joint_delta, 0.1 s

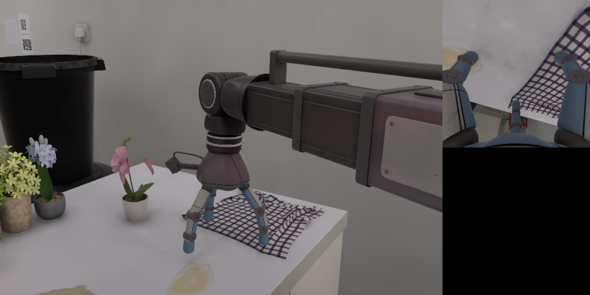R joints -21 87 87 3 -91 75, 613 236 1007, -4 5 -100, 60 -80 -6, 137, tips 0 -77 147, 66 38 147, -66 38 147. Torso joints 772. Camera -77 369 1367, 94 -18 -28, -19 -98 0

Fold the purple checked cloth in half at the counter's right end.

R500500500500500500501t500500500i500500501m500500500 T498
